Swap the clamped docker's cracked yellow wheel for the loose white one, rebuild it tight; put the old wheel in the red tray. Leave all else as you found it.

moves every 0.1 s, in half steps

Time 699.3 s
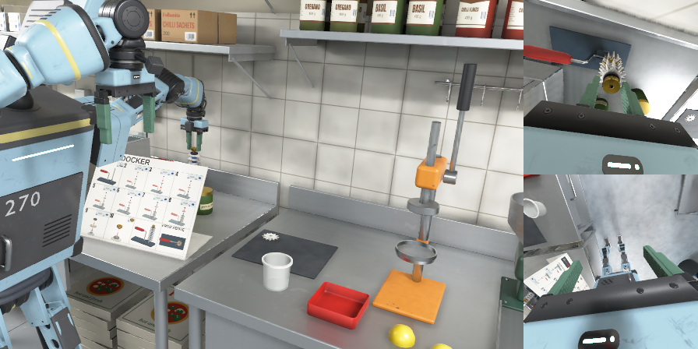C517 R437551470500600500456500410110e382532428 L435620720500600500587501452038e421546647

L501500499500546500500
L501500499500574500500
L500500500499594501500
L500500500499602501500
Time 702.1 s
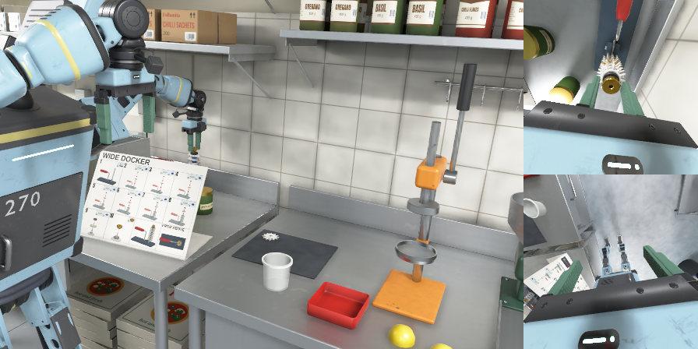C517 R437551470500600500456500410110e382532428 L435620720500600500548500588038e394546658

L500500500500500500462
hold
hold
L500500500
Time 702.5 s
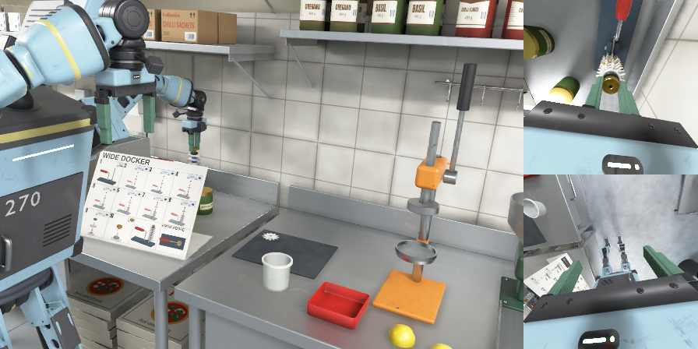C517 R437551470500600500456500410110e382532428 L435620720500600500548500588027e394546658

L500500500500496500500
L500500500500478500500
L500500500500454500500
L500500500501426499500
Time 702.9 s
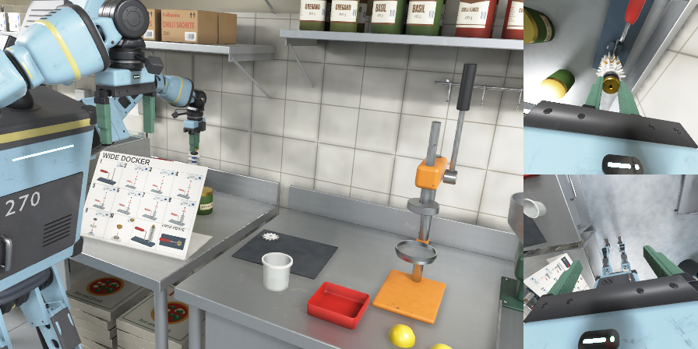C517 R437551470500600500456500410110e382532428 L435620720500600500526500597027e395546658

L500500500501404499500
L500500500501396499500
L499500499503394500500
L499500499503394500500
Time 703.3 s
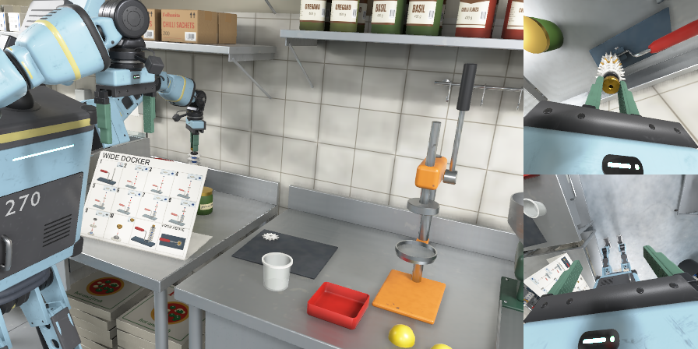C517 R437551470500600500456500410110e382532428 L435620720500600500450500587027e399544656

L499500499503394500500
L499498499503394500500
L499498499501394501500
L499498499501394501500
